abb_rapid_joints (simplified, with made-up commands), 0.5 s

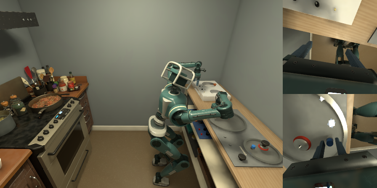R joints 121 27 -107 105 -63 82 -23, 407 -72 62, -1 1 -100, -100 -9 1, 35. L joints 2 122 22 106 128 -100 26, 334 374 191, 0 0 -100, 0 -100 0, 110. Torso joints 266. Base. Camera -205 -1144 857, -5 88 -47, 100 4 -2
T_ROB_R: MoveAbsJ [120.9,26.9,-106.7,104.5,-63.2,81.6,-23.5], v10, fine, tool0;
T_ROB_R: g_MoveTo 34.8;
T_ROB_L: MoveAbsJ [1.7,122.2,21.8,106.3,128.1,-100.3,25.8], v10, fine, tool0;
T_ROB_L: g_MoveTo 110.0;
Set_torso [266.4];
Set_base [0.0,0.0,0.0];

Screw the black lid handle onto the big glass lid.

T_ROB_R: MoveAbsJ [123.4,38.6,-103.7,106.6,-63.0,90.0,-43.0], v200, fine, tool0;
T_ROB_R: g_MoveTo 61.8;
T_ROB_L: MoveAbsJ [1.7,122.2,21.9,106.2,128.1,-100.3,25.7], v10, fine, tool0;
Set_base [0.0,-0.1,0.0];
